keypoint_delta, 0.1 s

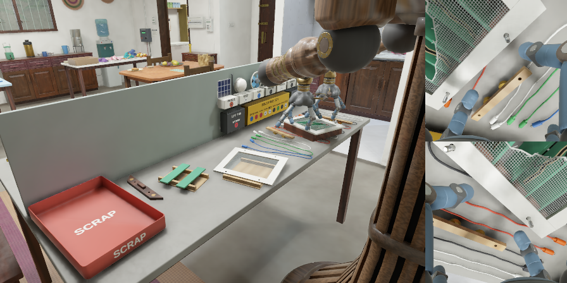R 641 522 1583, 2 100 1, -45 0 89, 89, tips 0 -54 179, 146 0 157, 0 55 179, -146 0 158. L 446 521 1423, -2 100 -1, 45 0 -89, 90, tips 0 55 179, 146 0 157, 0 -55 178, -146 0 157. Base. Camera 1397, -1 39 92, 100 3 0

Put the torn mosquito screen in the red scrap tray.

R499515499500501501500500501t500500500i500500500m500500500 L500516500503501497499500505t500500500i500500500m500500500r500500500 B500500500
